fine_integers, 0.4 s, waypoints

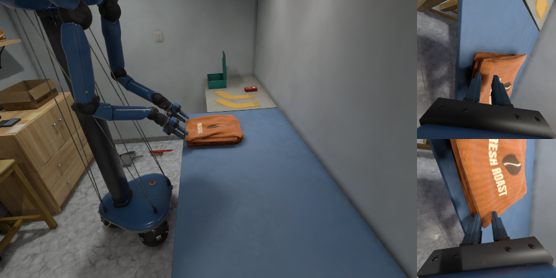R 424 -108 861, 72 -1 -69, 69 -1 72, 25. L 428 98 861, 72 -1 -69, 69 -1 72, 25. Base. Camera 522 -1219 1528, 3 84 -54, 100 -7 -6
42413,-10844,86094,17606,17262,7373,2503,42752,9825,86059,17524,17317,7344,2495,0,0,0

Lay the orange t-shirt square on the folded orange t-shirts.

40732,-10905,90394,18592,18260,6196,2503,41023,9862,90357,18542,18348,6099,2495,8,-7,-4
